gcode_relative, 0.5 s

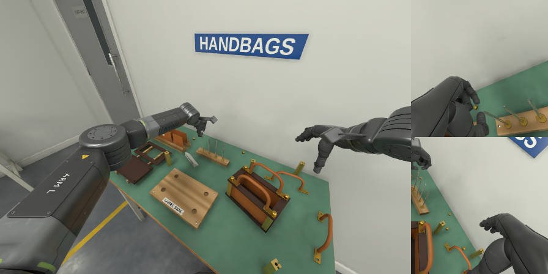R 423 -307 1103, 17 0 -98, 98 0 17, 96, tips 15 -12 123, 21 106 124, 4 106 125, -13 107 122, -28 104 102. L 712 48 958, 10 -3 -99, -96 25 -10, 7, tips 18 -31 106, 18 -63 107, 6 -43 75, -10 -40 66, -22 -39 59. Base. Camera 96 2 1409, 79 4 -61, 4 -100 0

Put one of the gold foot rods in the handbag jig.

T2 G91 G1 X1.3 Y0.9 Z-36.0 A0.1 B0.1 C-0.5 S7.0
